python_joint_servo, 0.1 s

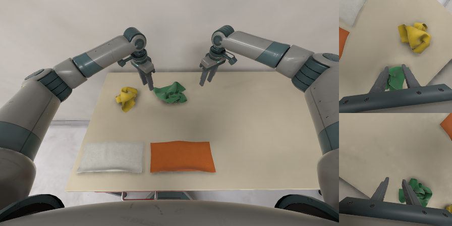R joints 79 31 -85 77 80 -82 12, 729 -204 938, 7 5 -100, -56 83 0, 47. L joints 70 25 -70 85 70 -94 8, 691 117 946, 7 -7 -100, 74 68 0, 48. Torso joints 775. Base. Head 0 55. Camera 130 0 1489, 57 0 -82, 0 -100 0
right.servo_j([1.382, 0.548, -1.488, 1.348, 1.397, -1.427, 0.206])
right.gripper.move(0.047)
left.servo_j([1.224, 0.433, -1.223, 1.479, 1.217, -1.633, 0.135])
left.gripper.move(0.048)
torso.move(0.775)
base.move(0.000, 0.000, 0.000)
head.move(0.001, 0.959)

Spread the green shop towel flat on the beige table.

right.servo_j([1.364, 0.456, -1.485, 1.272, 1.335, -1.396, 0.419])
left.servo_j([1.202, 0.449, -1.200, 1.446, 1.193, -1.589, 0.211])
